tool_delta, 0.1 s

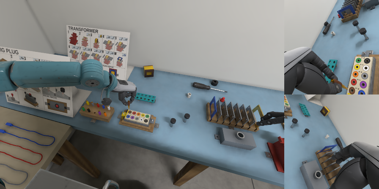R 411 383 162, 1 100 0, -26 0 97, 96, tips 15 -12 123, 21 106 124, 4 106 125. L -60 451 362, -1 100 -1, -82 -1 -57, 0, tips 15 -35 125, 16 -57 126, 6 -44 66. Base. Head 15 48. Camera 577, 0 74 67, 100 0 0

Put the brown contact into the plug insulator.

R500500500 L500500520501500500501t500493498i501508498m500500500 B500500500
